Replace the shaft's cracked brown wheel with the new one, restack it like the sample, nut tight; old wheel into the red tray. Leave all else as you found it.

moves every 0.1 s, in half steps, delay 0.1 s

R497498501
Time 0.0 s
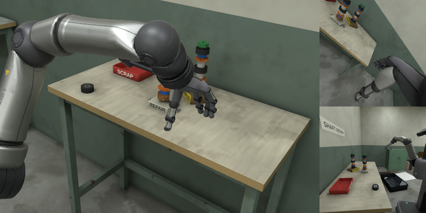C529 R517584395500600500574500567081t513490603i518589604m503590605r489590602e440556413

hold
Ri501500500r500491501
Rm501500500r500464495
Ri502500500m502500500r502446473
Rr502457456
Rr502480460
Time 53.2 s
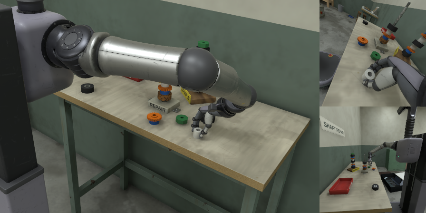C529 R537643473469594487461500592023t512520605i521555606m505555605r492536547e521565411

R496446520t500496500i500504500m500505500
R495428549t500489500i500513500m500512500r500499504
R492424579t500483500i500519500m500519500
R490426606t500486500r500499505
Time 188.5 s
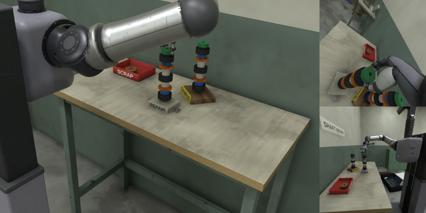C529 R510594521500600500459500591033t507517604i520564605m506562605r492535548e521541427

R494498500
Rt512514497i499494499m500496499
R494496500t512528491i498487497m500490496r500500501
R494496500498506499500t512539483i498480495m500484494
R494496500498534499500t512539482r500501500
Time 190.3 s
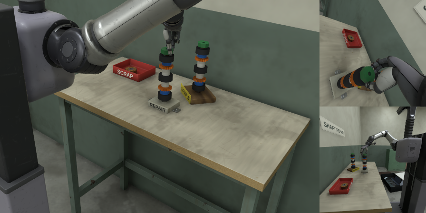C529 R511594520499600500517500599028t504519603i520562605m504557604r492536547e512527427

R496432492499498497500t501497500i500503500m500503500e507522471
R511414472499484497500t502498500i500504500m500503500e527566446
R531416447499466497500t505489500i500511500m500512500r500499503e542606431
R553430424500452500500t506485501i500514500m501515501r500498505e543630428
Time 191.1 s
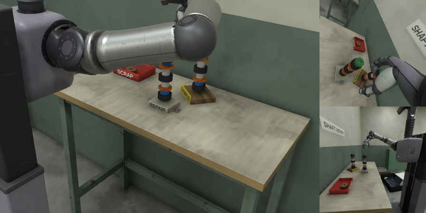C529 R521575505500600500484500599062t511502604i520577605m505576605r492534554e518549412

R542468431500456500500e500530485
R526480458498472499500
R513488479
hold
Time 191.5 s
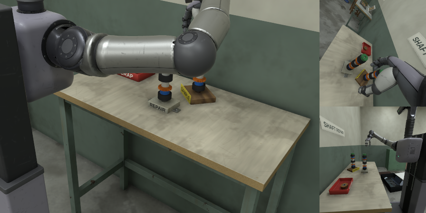C529 R527570494500600501462499593062t512502604i520577605m505577605r492534555e519556408

hold
R497498501
hold
hold
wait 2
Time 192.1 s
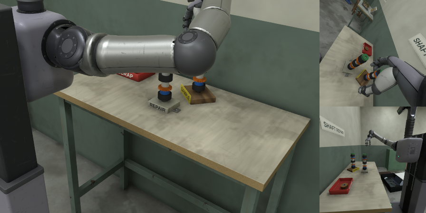C529 R527570493500600500461500592062t512502604i520577605m505577605r492534555e519555409

hold
R499498504
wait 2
R497500501
hold
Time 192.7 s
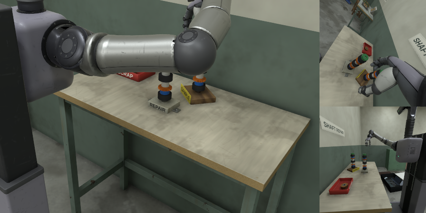C529 R528570494500600500461500592062t512502604i520577605m505577605r492534555e519555409

hold
hold
hold
hold
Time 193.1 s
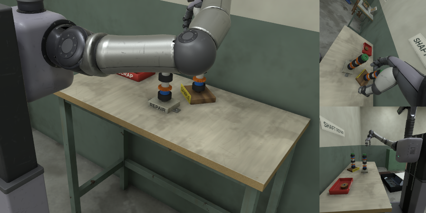C529 R527570494500600500461500592062t512502604i520577605m505577605r492534555e519555409

hold
hold
hold
hold
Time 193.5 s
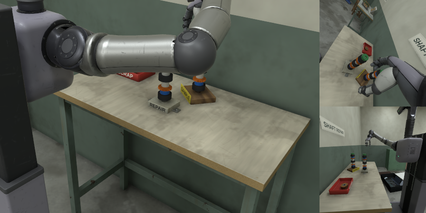C529 R527570494500600500461500592062t512502604i520577605m505577605r492534555e519555409

done
